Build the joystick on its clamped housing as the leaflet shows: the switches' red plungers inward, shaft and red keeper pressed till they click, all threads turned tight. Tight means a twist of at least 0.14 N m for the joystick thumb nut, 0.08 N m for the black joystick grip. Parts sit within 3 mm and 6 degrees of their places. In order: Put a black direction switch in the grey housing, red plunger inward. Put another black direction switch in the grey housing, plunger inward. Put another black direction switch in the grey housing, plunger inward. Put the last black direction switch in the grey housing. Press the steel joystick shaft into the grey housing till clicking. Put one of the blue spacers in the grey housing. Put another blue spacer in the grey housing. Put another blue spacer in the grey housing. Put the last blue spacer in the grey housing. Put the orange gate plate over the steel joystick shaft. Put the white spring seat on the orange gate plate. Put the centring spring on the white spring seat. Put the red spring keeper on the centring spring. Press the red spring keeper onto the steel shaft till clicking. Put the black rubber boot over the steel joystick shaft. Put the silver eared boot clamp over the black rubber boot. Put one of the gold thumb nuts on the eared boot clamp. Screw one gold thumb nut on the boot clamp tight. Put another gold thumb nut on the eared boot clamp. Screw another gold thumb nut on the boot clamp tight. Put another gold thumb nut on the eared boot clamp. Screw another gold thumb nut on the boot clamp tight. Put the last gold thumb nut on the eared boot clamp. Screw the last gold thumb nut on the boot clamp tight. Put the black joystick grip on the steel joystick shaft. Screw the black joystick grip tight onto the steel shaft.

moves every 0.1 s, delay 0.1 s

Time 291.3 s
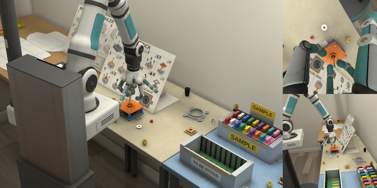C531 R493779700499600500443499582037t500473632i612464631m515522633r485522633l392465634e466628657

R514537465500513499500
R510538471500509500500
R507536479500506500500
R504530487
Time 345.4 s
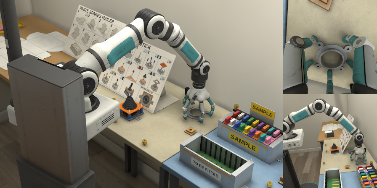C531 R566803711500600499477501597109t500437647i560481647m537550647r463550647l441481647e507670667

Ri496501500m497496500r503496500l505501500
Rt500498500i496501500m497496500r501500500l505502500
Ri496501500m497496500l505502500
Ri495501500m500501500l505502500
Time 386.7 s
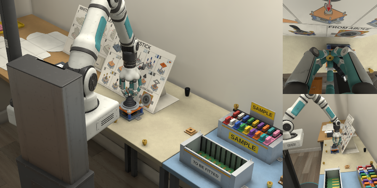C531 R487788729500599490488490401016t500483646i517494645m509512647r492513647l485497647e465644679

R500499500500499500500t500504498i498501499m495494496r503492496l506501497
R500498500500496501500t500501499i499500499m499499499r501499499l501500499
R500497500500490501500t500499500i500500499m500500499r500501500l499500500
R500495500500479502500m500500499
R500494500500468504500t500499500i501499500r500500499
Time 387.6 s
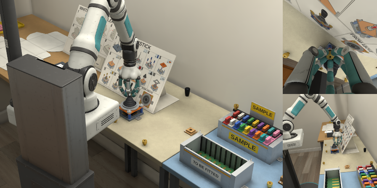C531 R487786730500599489561492421022t500480646i519493644m510515646r490516647l482496646e465643678

R500500498500449506500i499500500m501501500
R500499498500449506500t500499500i500500501m501502500r498501500l498498500
R500499499501450505500l499498500
R500499499501450505500i501500502
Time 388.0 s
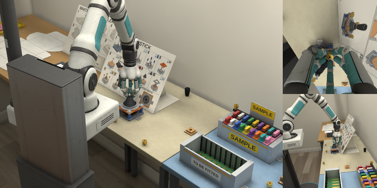C531 R487786730500599490599499487025t500479646i519493645m512517646r488517647l480495646e465643678

R500499498500449505500
R500499499500449505500
R500499499500449506500
R501499499500450506500
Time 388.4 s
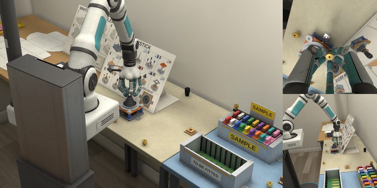C531 R486786730500599490580506560027t500479646i520493647m513517646r487518647l480494646e465643678

R501499498500450505500
R500499498500449505500
R500499499500449505500
R500499499500449505500
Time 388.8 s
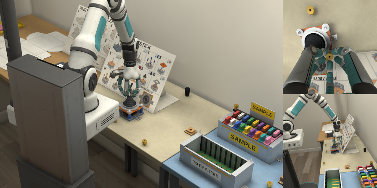C531 R487786730500599490515510598027t500479646i520493647m513517646r487518647l480494646e465643678

R500499499500449505500
R500499499500450505500
R500499499500450506500
R500499498500449506500
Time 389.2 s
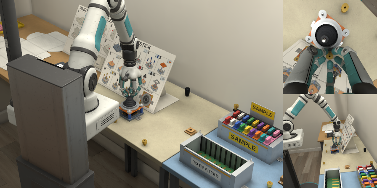C531 R487786730500599489442509581027t500479646i520493647m513517646r487518647l480494646e465643678

R500499498501449505500
R500500499501453505500
R500503498500460504500
R501505497500471503500i501499500
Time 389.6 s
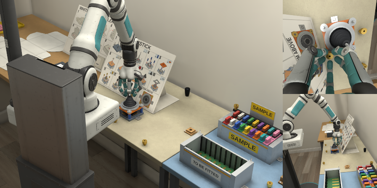C531 R486786730500599490404502528027t500479646i520494646m513517646r487518647l480494646e465643678

R500502498500486501500
hold
R500499499501500500500
hold
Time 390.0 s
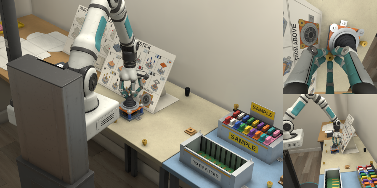C531 R486788729500599489400500502027t500479646i520493646m513517646r487518647l480494646e465644679

hold
R500499499500501500500t500502500i498501500m499498500r502497500l502501500
R500499499500503500500t500504500i496501500m498497500r503496500l505501500
R500499499500506499500m498497500r503496500
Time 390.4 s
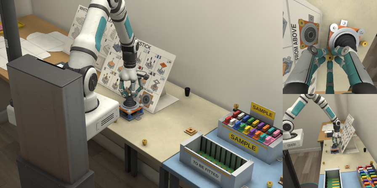C531 R486788729500599490400500503025t500480646i519494646m512517646r488517647l480494647e465644679

R501499499500511499500t500504500i496501500m497496500r503495500l505501500
R500499499500520498500t500499500i499500500m497496500r503495500l505502500
R500499498500529497500i500500499m497496500r500499499l500500499
R500499498500539496500t500504498i494503497m497496497r504494496l506501497
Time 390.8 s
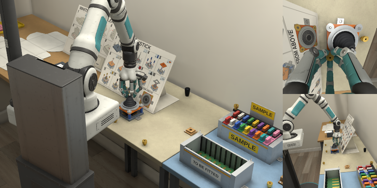C531 R487788730500599489404503527018t500481647i517493647m510513647r491513648l484496648e465644679

R500499498500548495500t500511495i486507492m491490492r509487491l515504491
R500499498500552495500t500517491i479509486m486483485r514481485l523506485
R500499498500552495500t500518490i476509484m485481484r515479483l526506482
R500498498500552494500m485482485
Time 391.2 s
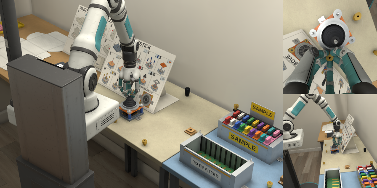C531 R487788730499599489445509583015t500484646i515494646m510511646r491512646l484498646e465644679

R500498498500552494500m485483485l526504483
R500498498500552495500l526503484
R500498498500552495500i478508485m484484485
R499498498500552494500
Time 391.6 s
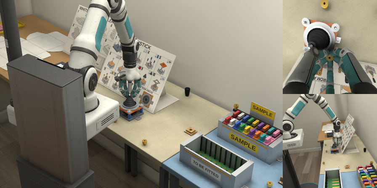C531 R487788730499599489521511597014t500484646i514493646m511510645r493512646l485499646e465644679

R499498498500552494500m483485485l526501483
R499498498500552495500
R499498499500553495500t500517489i478510485m482486486r512478483l526499483
R499498499500553494500
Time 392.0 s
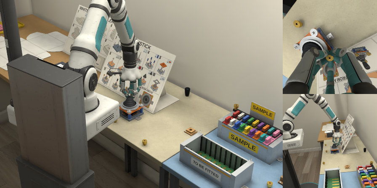C531 R487788729499599490584506553015t500484646i514492645m512510645r494514646l484500646e465644679

R499498499500552494500i479511485m479488486r510476483l527497482
R500498499500552494500i482513487m478489486r508474483l528495482
R500498498500553495500t500515491i485516488m476490486r505472483l528494483
R500497499500550495500i487519488m476491486r501472483l528491483
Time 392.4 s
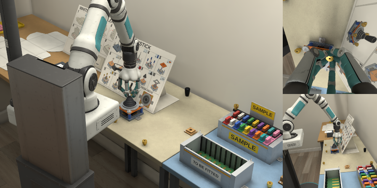C531 R487788730500599490597498478014t500485645i509489644m513507645r500516645l485502645e465644679

R500497499500541496500t501516490i488520488m476492486r500471483l528490483
R500497498500530497500t501516490i489521488m475492486r499470483l528489483
R500497498500517498500t501516490i489522489m475493487r498469483l529488483
Rt501516490i490524489m474493487r497468483l529487483
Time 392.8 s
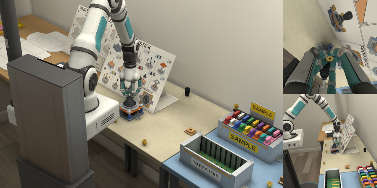C531 R487788730499599490572494431014t500485645i509489644m513508645r500516645l485502646e465644679

hold
Rt501516490i490525488m474493486l529486482
Rt501515491i488520489m478491487r501471483l528490483
Rt500507497i494509496m492495496r500486494l513498494
